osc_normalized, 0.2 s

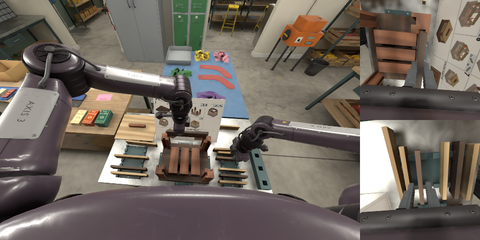R 347 -300 100, 0 0 -100, -100 8 0, 22. L 428 -1 223, 0 0 -100, 100 -8 0, 11. Base. Head 0 55. Camera 128 -2 765, 57 0 -82, 0 -100 0

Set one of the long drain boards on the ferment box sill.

[0.001, 0.000, -0.037, 0.000, 0.000, 0.000, 0.60, -0.005, 0.005, -0.073, 0.000, 0.000, 0.000, 1.00, 0.000, 0.000, 0.000, 0.000, 0.000]
